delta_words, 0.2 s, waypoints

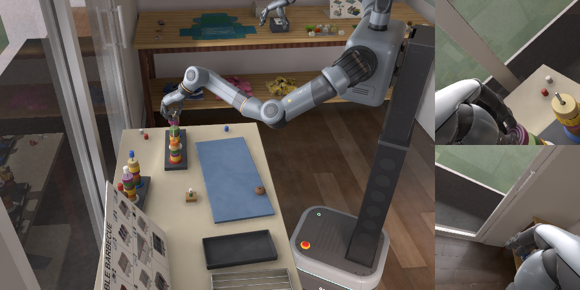R 256 728 1923, 0 100 0, -89 0 46, 96, tips 17 -13 122, 29 106 123, 6 107 125, -18 107 121. L -194 942 1474, -1 100 0, 100 1 -2, 6, tips 17 -36 122, 25 -60 124, 6 -58 123, -13 -41 63. Base. Camera 1121, -1 60 80, 100 1 0

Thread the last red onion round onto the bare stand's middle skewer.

R left 3 down 1 tipaway 0 L left 1 down 28 near 1 tipaway 0 close 1t500499500i500501499m500500501r500500497 B500500500
